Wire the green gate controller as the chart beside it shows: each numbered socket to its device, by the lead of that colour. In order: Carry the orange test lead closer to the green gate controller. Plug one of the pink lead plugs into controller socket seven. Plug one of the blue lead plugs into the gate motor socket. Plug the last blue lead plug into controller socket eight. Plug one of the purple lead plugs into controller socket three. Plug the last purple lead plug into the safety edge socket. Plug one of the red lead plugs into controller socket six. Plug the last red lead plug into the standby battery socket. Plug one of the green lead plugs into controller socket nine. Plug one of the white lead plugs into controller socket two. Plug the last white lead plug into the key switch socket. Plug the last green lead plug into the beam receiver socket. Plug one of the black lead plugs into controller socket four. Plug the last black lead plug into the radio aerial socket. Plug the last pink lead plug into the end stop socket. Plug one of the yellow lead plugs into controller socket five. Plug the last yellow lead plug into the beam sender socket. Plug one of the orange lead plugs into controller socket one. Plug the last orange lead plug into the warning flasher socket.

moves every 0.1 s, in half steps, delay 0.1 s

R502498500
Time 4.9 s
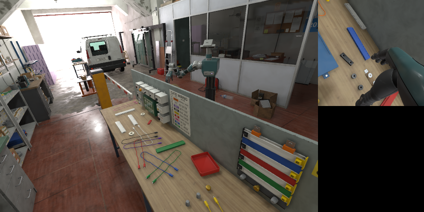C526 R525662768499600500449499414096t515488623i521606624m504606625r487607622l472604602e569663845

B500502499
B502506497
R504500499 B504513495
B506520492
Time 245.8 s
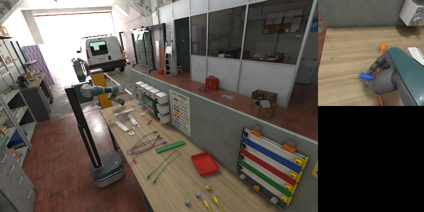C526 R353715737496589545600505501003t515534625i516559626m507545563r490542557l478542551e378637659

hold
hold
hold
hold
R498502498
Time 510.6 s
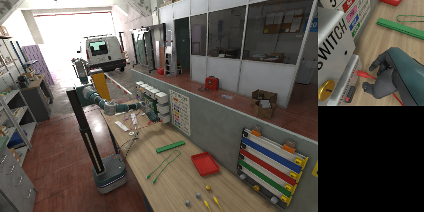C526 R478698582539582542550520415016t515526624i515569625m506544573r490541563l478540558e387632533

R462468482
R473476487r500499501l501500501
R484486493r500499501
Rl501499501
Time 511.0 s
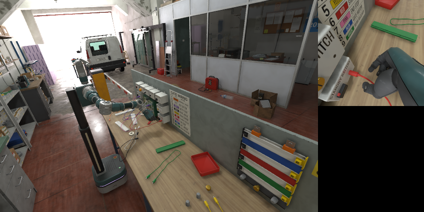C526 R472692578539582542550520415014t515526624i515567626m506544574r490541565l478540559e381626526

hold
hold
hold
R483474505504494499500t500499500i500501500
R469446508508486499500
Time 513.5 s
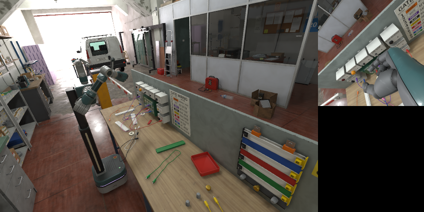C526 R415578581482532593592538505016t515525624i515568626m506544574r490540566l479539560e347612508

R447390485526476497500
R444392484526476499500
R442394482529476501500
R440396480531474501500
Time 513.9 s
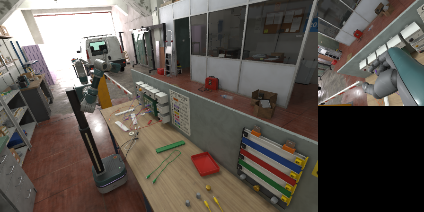C526 R403555577466514593590534527016t515525624i515568626m506544574r490540566l479539560e357612511

R437396477533474500500
R435400477535474502500
R429404476536470506500
R424408473538468509500e533490525
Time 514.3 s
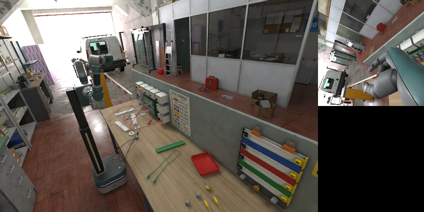C526 R389533572450492586583525550016t515525624i515568626m506544574r490540566l479539560e373612519

R419416470539468511500e509492506
R417426468539466513500
R418440472537466514500
R424454475533470514500e437516456
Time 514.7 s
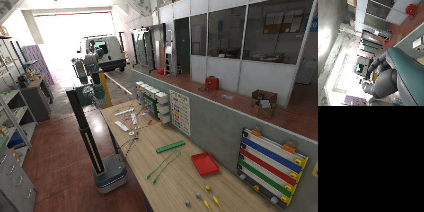C526 R372515564433466566566515574016t515525624i515568626m506544574r490540566l479539560e377610523

R434468481527474513500
R443476486523478512500
R443480486523476512500
R438484485523474514500
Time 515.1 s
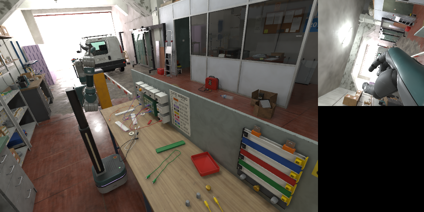C526 R359509559427449545550505586016t515525624i515568626m506544574r490540566l479539560e362612513

R449488489519478513500
R464492492514484510500
R481496497507490505500
hold
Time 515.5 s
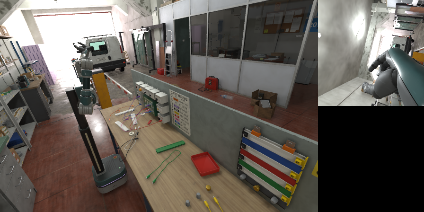C526 R349506556426438527537497593016t515525624i515568626m506544574r490540566l479539560e353616510

hold
hold
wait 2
R499500506
R499500508
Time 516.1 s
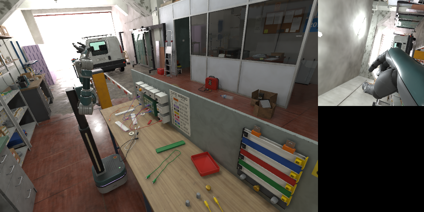C526 R349506555426438527536497593016t515525624i515568626m506544574r490540566l479539560e353616510

hold
hold
hold
R481502485496494491500
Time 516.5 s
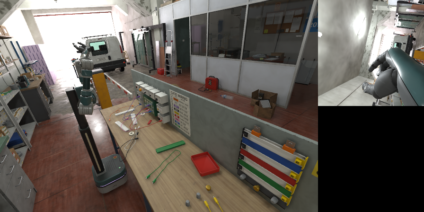C526 R349506556426438527536497593016t515525624i515568626m506544574r490540566l479539560e353616510

R463506466491486481500
R446510447485478470500
R436516436481472463500
R435526432484470458500
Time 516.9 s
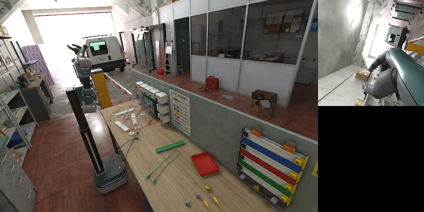C526 R340509547415453522525500597016t515525624i515568626m506544574r490540566l479539560e359614512

R437536434488468457500
R438544438492468455500
R436554440494468454500
R439564444500468453500
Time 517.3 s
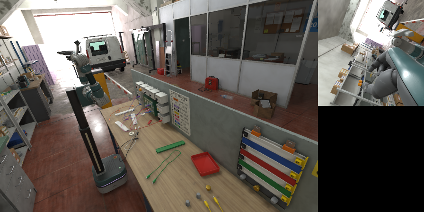C526 R328518532402483504504503600016t515525624i515568626m506544574r490540566l479539560e379607524

R446574447504466455500e512500510
R455586451506466456500e514516510
R460596456509466458500e521520515
R467604461513466457500e539518534
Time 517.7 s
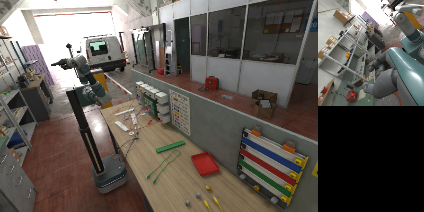C526 R317536520403514481481503598016t515525624i515568626m506544574r490540566l479539560e383606528

R474610466515468459500
R485616472516468463500
R492620479516468467500
R501622486519470468500
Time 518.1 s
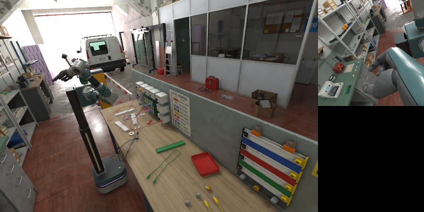C526 R313561512418543463459501591016t515525624i515568626m506544574r490540566l479539560e392610537

R508622490519472470500
R515622493518474474500e542520574
R520622496517476479500e538528575
R529620503517478481500e534528577
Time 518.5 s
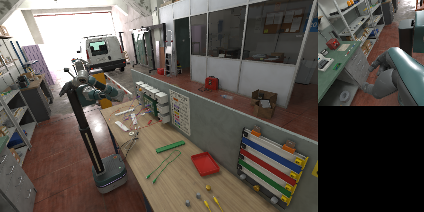C526 R317588509436562455442499581016t515525624i515568626m506544574r490540566l479539560e403614554

R538618509515478483500
R545616512513480483500
R548614516514482485500
R552612519512482488500e511540583
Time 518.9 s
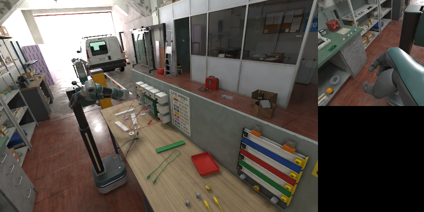C526 R326613511451573453430499572016t515525624i515568626m506544574r490540566l479539560e409620571

R559608522510484490500e505544584
R563606525509486492500
R566604527509486492500
R570598530507488493500
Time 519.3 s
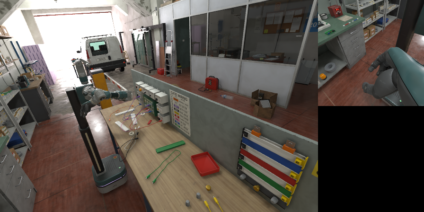C526 R340636516460579454422498563016t515525624i515568626m506544574r490540566l479539560e411629590

R575596531507490493500
R579592535505490495500
R582590536503490495500
R584586538501492496500
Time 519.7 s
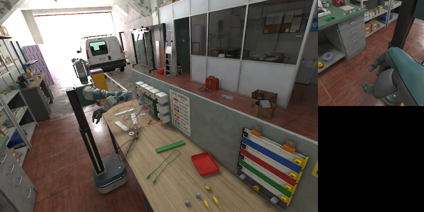C526 R357657522466582454418498557016t515525624i515568626m506544574r490540566l479539560e407637608

R584584540501494496500e473534554
R587582541499494496500
R591578543
R594572546497496496500
